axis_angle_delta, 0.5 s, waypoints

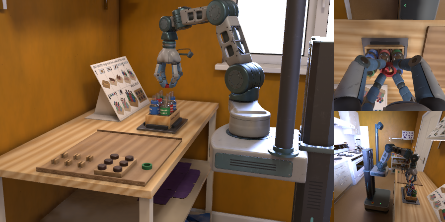R 461 -347 1004, 0 1 -100, 69 72 1, 30, tips 0 -25 157, 25 0 157, 0 24 157, -25 0 157. Base. Camera -69 1365 1331, 29 -93 -25, -95 -30 1

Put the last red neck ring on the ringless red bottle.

position: 0.5 -1.9 -2.2; rotation: -0.91 -0.40 -0.14 0.5; gripper: 1.5; thumb: 0.0 0.4 -0.1; index: -0.7 0.0 -0.2; middle: 0.0 -0.7 -0.3; ring: 0.6 0.0 -0.2
base: 0.0 0.0 0.0
